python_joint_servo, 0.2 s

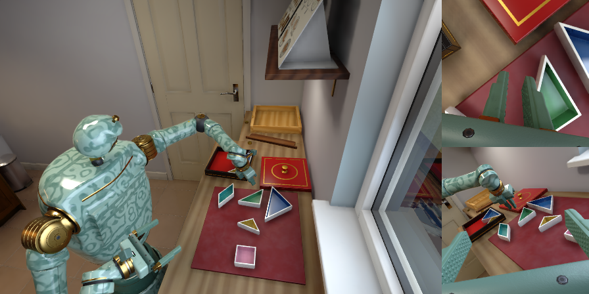R joints 22 31 0 144 -116 71 -23, 398 -102 258, 40 91 -7, 89 -41 -20, 110. L joints 104 64 -101 104 -142 99 62, 532 408 81, 24 28 -93, 77 -64 1, 17. Torso joints 287. Base. Camera 778 -472 903, -34 76 -56, 93 36 -7
right.servo_j([0.385, 0.541, 0.005, 2.509, -2.030, 1.244, -0.402])
right.gripper.move(0.110)
left.servo_j([1.813, 1.117, -1.765, 1.812, -2.484, 1.731, 1.087])
left.gripper.move(0.017)
torso.move(0.287)
base.move(0.000, 0.000, 0.000)

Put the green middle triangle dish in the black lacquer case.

right.servo_j([0.385, 0.541, 0.005, 2.510, -2.029, 1.244, -0.402])
left.servo_j([1.798, 1.021, -1.748, 1.753, -2.464, 1.745, 1.106])
